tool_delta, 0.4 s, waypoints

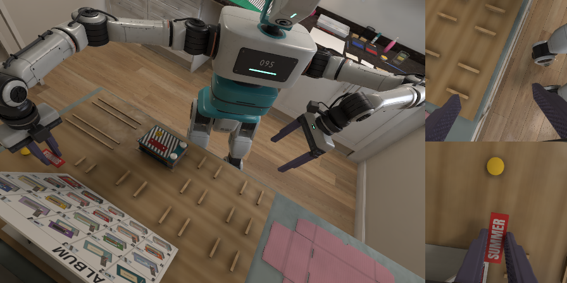R -353 619 328, -1 100 -1, 48 1 88, 25. L 353 521 382, -34 94 0, -3 -1 100, 109. Camera 684, 18 78 59, 97 -23 0

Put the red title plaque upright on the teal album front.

R397609480499500500475 L500500500
